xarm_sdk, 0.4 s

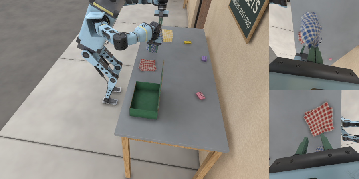R 511 -282 145, 0 1 -100, -100 2 0, 43. L 545 -114 284, 0 -35 -94, 100 -1 0, 2. Base. Camera 554 -1558 973, -11 69 -71, 99 15 0
right.set_servo_cartesian([511.5, -281.9, 145.2, 180.0, 0.4, -91.3])
right.set_gripper_position(330)
left.set_servo_cartesian([545.3, -114.1, 283.9, -180.0, 20.6, 89.6])
left.set_gripper_position(15)
base.move(0.0, 0.0, 0.0)

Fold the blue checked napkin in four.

right.set_servo_cartesian([511.6, -281.9, 144.8, 179.9, 0.4, -91.3])
left.set_servo_cartesian([545.4, -94.2, 252.2, -179.8, 21.7, 89.6])
left.set_gripper_position(0)
base.move(0.0, -0.1, 0.0)
